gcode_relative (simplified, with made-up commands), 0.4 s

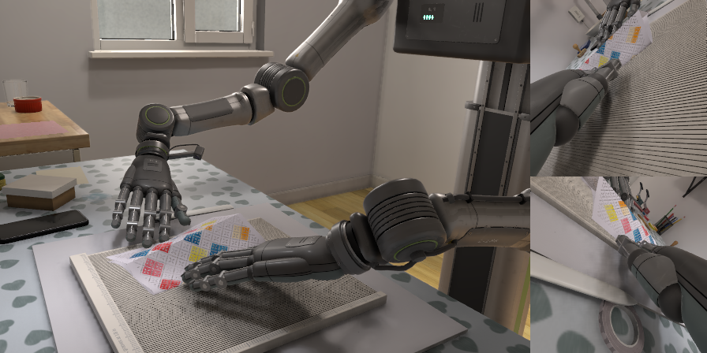R 769 -39 721, 20 21 -96, 19 95 25, 35, tips 66 124 88, 32 171 115, 5 182 122, -21 172 116, -47 146 101. L 676 267 721, 19 -16 -97, -62 74 -25, 34, tips 66 -124 89, 32 -170 117, 5 -182 121, -21 -172 115, -48 -147 101. Camera 928 766 1106, -41 -86 -30, -90 43 3

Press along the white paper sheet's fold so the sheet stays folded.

T1 G91 G1 X-4.3 Y12.6 Z3.1 A0.0 B0.0 C0.0 S34.0
T1 M100 (middle) -0.4 0.7 -0.9
T2 G91 G1 X0.0 Y0.0 Z0.0 A0.0 B0.0 C0.0 S31.2
T2 M100 (index) -0.2 -1.1 -3.1
T2 M100 (middle) 0.9 0.3 0.5
